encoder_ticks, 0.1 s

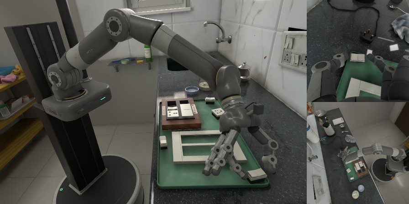R joints -15 54 -1 69 132 -57 24, 867 17 41, 52 -56 -64, -71 -71 5, 55, tips 0 -40 176, 30 125 157, 0 38 178, -30 124 157. Torso joints 685. Base. Camera 864 -397 444, -54 70 -46, 82 57 -9
1876,2666,2039,2837,3555,1400,2325,55,0,-40,176,30,125,157,0,38,178,-30,124,157,685,0,0,2048

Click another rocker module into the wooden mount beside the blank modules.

1876,2671,2037,2837,3550,1404,2330,47,0,-36,176,30,124,157,0,33,178,-30,124,157,685,0,0,2048
